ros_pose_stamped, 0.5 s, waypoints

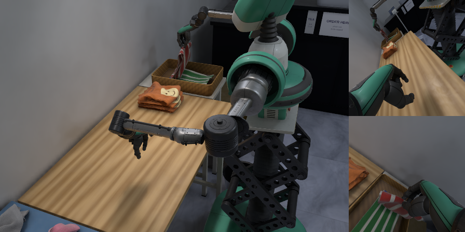R 538 -481 226, 0 0 -100, 100 -7 0, 0, tips 17 44 123, 25 58 126, 4 57 126, -13 52 122, -28 53 109. L 394 402 169, 0 -1 -100, -3 100 -1, 20, tips 15 -23 124, 15 -71 125, 7 -44 74, -10 -40 66, -22 -39 59. Base. Camera -97 1294 978, 31 -78 -55, -93 -35 -3
right_pose: {position: {x: 0.5383, y: -0.4812, z: 0.2257}, orientation: {x: 0.733, y: 0.681, z: 0.000, w: 0.000}}
right_gripper: {position: 0.0000}
right_thumb: {thumb_x: 0.0172, thumb_y: 0.0437, thumb_z: 0.1227}
right_index: {index_x: 0.0245, index_y: 0.0575, index_z: 0.1255}
right_middle: {middle_x: 0.0045, middle_y: 0.0575, middle_z: 0.1257}
right_ring: {ring_x: -0.0128, ring_y: 0.0518, ring_z: 0.1218}
right_little: {little_x: -0.0277, little_y: 0.0531, little_z: 0.1094}
left_pose: {position: {x: 0.3940, y: 0.4023, z: 0.1690}, orientation: {x: -0.016, y: 1.000, z: -0.003, w: 0.002}}
left_gripper: {position: 0.0198}
left_thumb: {thumb_x: 0.0148, thumb_y: -0.0226, thumb_z: 0.1241}
left_index: {index_x: 0.0151, index_y: -0.0710, index_z: 0.1253}
left_middle: {middle_x: 0.0067, middle_y: -0.0438, middle_z: 0.0738}
left_ring: {ring_x: -0.0099, ring_y: -0.0401, ring_z: 0.0658}
left_little: {little_x: -0.0216, little_y: -0.0394, little_z: 0.0594}
base: {forward: 0.0000, left: 0.0000, turn_left: 0.000}

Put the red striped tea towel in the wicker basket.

right_pose: {position: {x: 0.4314, y: -0.4762, z: 0.0940}, orientation: {x: 0.732, y: 0.681, z: 0.000, w: -0.001}}
right_thumb: {thumb_x: 0.0197, thumb_y: 0.0736, thumb_z: 0.1060}
right_index: {index_x: 0.0199, index_y: 0.0385, index_z: 0.1172}
right_middle: {middle_x: 0.0045, middle_y: 0.0466, middle_z: 0.1209}
right_ring: {ring_x: -0.0127, ring_y: 0.0516, ring_z: 0.1215}
right_little: {little_x: -0.0276, little_y: 0.0531, little_z: 0.1094}
left_pose: {position: {x: 0.3940, y: 0.4024, z: 0.1689}, orientation: {x: -0.016, y: 1.000, z: -0.002, w: 0.002}}
left_gripper: {position: 0.0200}
left_thumb: {thumb_x: 0.0150, thumb_y: -0.0224, thumb_z: 0.1241}
left_index: {index_x: 0.0151, index_y: -0.0711, index_z: 0.1253}
left_middle: {middle_x: 0.0066, middle_y: -0.0437, middle_z: 0.0730}
left_ring: {ring_x: -0.0099, ring_y: -0.0400, ring_z: 0.0658}
left_little: {little_x: -0.0214, little_y: -0.0394, little_z: 0.0596}
